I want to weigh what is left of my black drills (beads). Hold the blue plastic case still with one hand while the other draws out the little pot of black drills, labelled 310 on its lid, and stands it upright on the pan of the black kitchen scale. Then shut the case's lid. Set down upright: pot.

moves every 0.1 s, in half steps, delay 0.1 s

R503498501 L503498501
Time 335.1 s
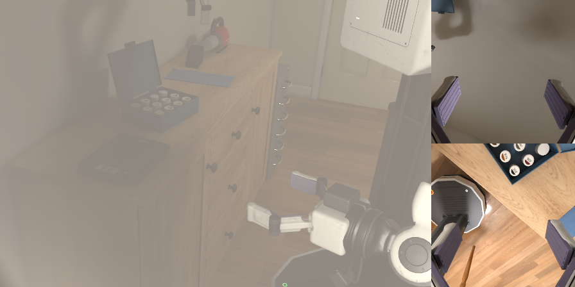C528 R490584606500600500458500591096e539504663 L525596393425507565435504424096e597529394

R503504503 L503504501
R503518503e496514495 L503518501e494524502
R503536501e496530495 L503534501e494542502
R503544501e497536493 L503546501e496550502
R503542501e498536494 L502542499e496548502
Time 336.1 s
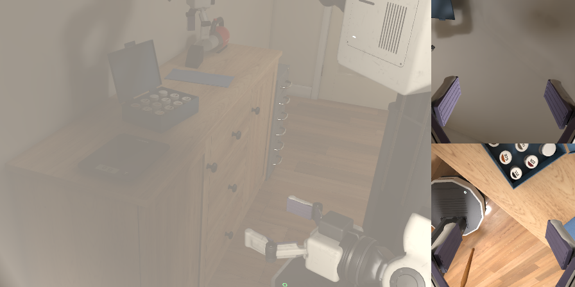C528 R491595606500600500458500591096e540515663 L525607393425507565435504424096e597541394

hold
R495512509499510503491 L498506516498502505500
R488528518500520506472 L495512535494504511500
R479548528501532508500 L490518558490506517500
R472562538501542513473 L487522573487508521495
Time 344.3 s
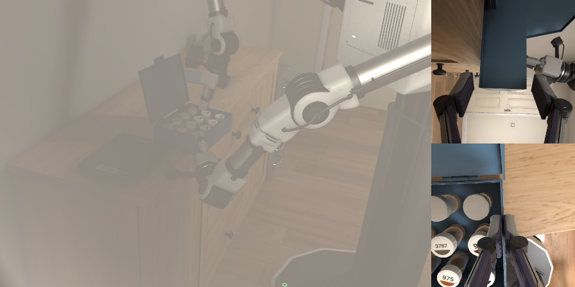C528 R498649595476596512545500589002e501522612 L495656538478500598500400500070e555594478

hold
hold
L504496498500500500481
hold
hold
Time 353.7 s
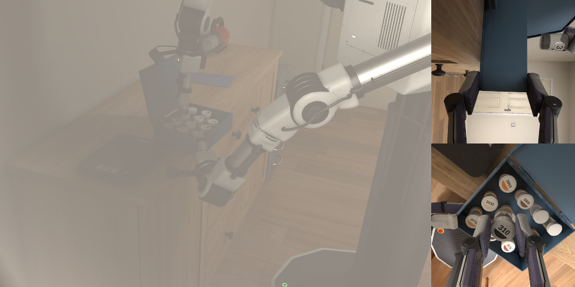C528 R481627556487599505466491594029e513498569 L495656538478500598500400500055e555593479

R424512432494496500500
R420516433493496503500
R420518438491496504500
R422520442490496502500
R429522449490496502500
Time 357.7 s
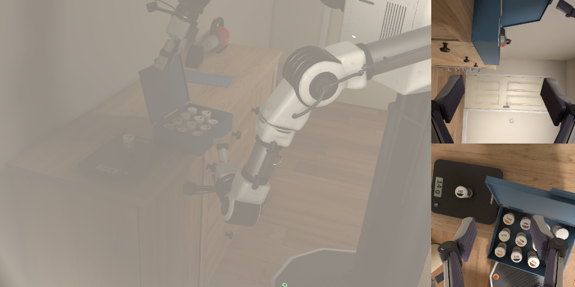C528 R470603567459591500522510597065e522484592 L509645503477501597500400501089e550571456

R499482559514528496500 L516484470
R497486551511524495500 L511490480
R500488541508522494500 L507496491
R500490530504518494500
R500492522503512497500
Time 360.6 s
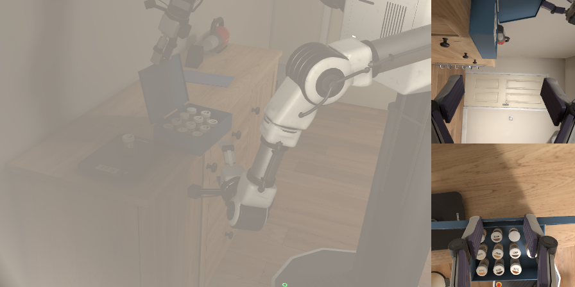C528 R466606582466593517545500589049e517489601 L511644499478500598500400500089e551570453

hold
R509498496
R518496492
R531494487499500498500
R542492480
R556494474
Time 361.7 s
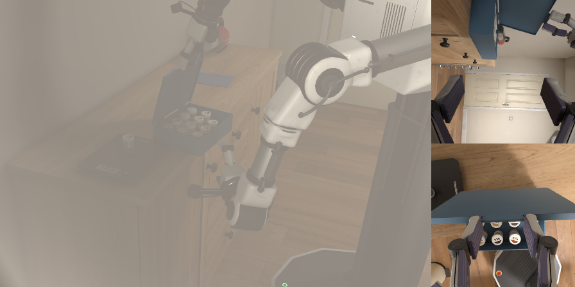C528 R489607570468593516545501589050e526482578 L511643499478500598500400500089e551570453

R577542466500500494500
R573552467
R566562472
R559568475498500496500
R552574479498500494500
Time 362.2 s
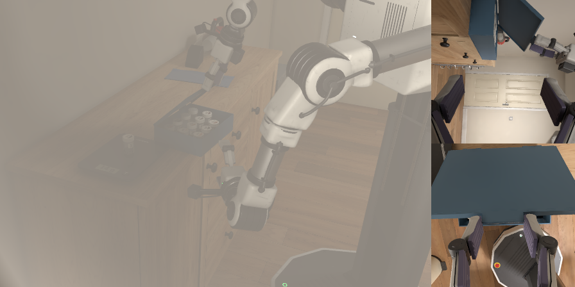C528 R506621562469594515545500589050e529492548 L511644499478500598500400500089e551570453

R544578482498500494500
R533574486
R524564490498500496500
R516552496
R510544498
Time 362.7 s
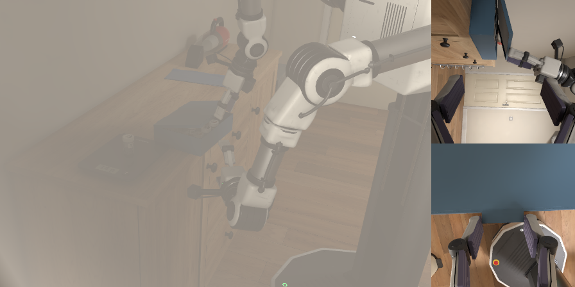C528 R513639558472595514545500589050e524510534 L511644499478500598500400500089e551569453

R506532500
R506522500
R504514500
R504510500
R502506499
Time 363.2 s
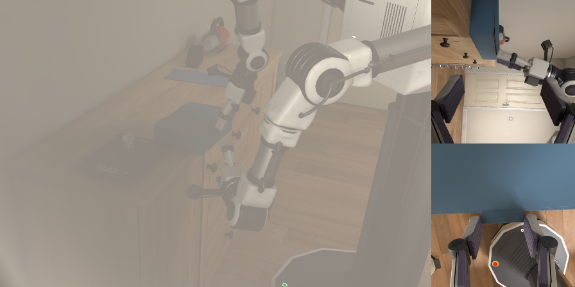C528 R514645558472595514545500589050e522517533 L511644499478500598500400500089e551569453

R502506499
R502506499
R503506501
hold
hold
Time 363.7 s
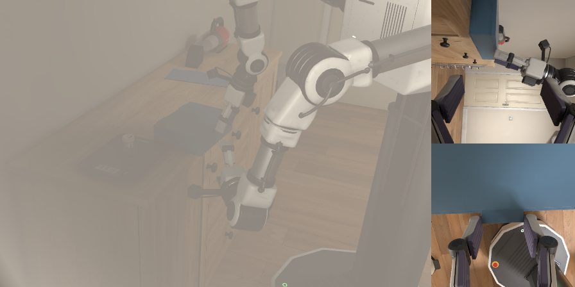C528 R514647558472595514545500589050e521519533 L511644499478500598500400500089e551570453

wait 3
R501500502
hold
hold
R503498501
hold
R501498502
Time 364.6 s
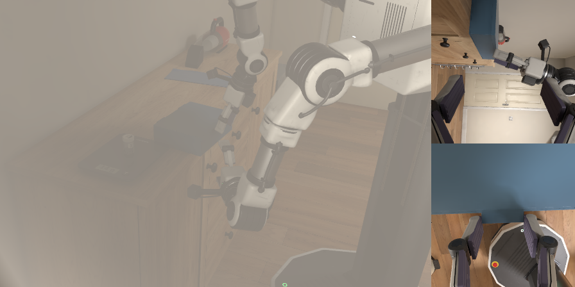C528 R514647558473595514545500589050e520519533 L511644499478500598500400500089e551570453

R494498511
R483498522500502500500
R470500536500504500500
R459500547498504501500
R449500556498506501500
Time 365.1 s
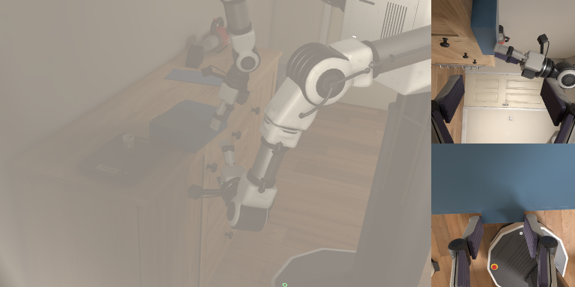C528 R509647564473595514546499589050e514518543 L511644499478500598500400500089e551569453

R444498562
R443498565501506502500
R444498562
R448498556502504504500
R453498550502504504500
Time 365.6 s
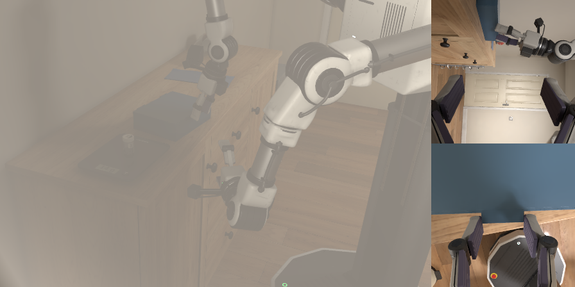C528 R494647580474595515549499587050e501517578 L511644499478501597500400500089e551569453

R461498542499504503500
R467498535499504503500
R475498528
R482498518501502502500
R491498510
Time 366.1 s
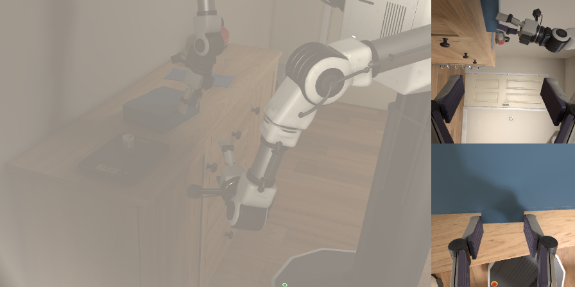C528 R485647590474595516551500586050e500518598 L511644499478501598500400500089e551570453

hold
hold
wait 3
R503496497
hold
hold
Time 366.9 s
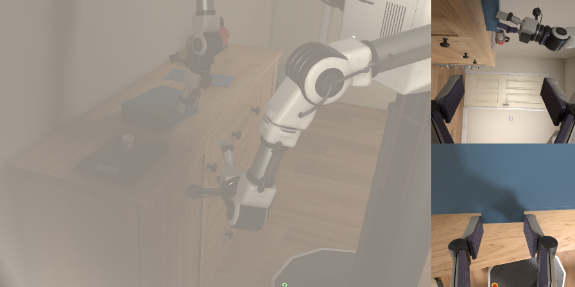C528 R484647590474595516552500585050e500518600 L511644499478501598500400500089e551569453

hold
R504498498500500500512
hold
hold
hold
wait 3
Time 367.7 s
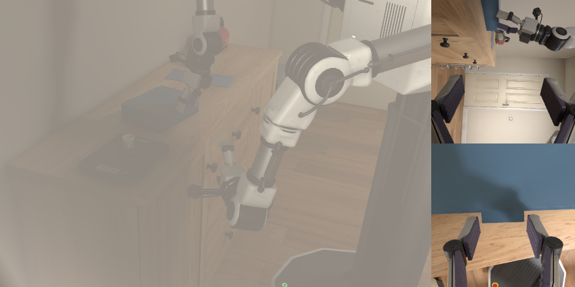C528 R484647590474595516552500585062e500518600 L511644499478500598500400500089e551569452

R502498499
R506490498500500500503
R513476495
R518456490500500500508
R522436486
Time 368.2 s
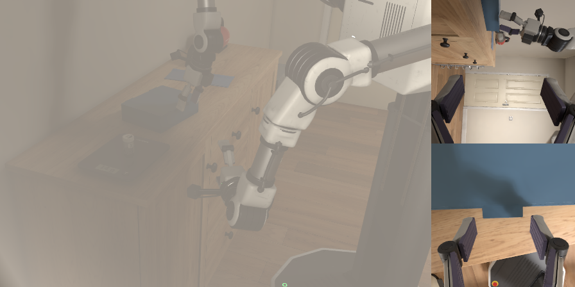C528 R486642589474595516552500586073e502514601 L511644499478500598500400500089e551570453

R522426486500500500508
R521424489
R520432490500500500506
R516440491
R512454493500500500503
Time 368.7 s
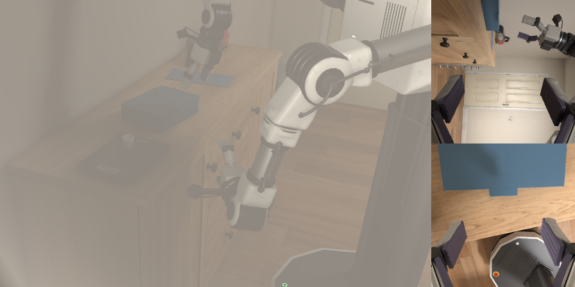C528 R491624586473595516552500586087e511498605 L511643499478500598500400500089e551570453

R511466495
R507478497
hold
R504496498
hold
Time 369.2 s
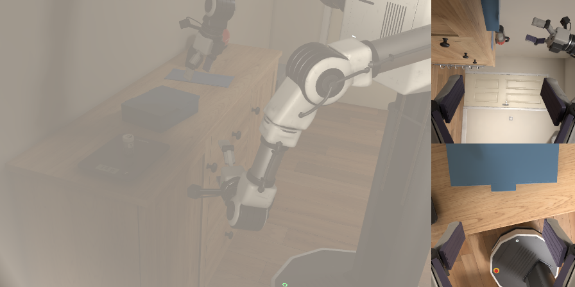C528 R492619586474595516552500586090e514494606 L511644499478500598500400500089e551570453

hold
hold
hold
hold
hold
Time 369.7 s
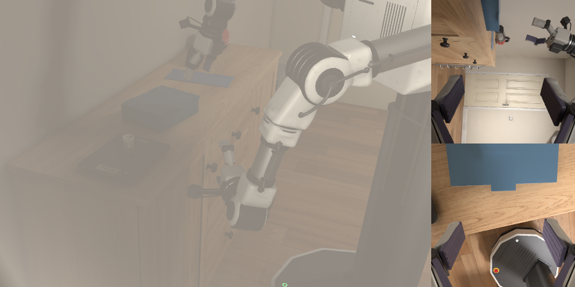C528 R492619586474595516552500586090e514494606 L511644499478500598500400500089e551570453

hold
hold
hold
hold
hold
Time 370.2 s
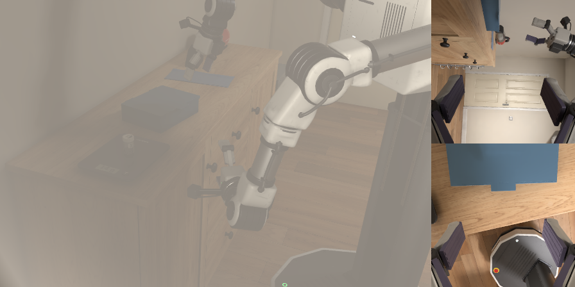C528 R492619586474595516552500586090e514494606 L511644499478500598500400500089e551570453

done
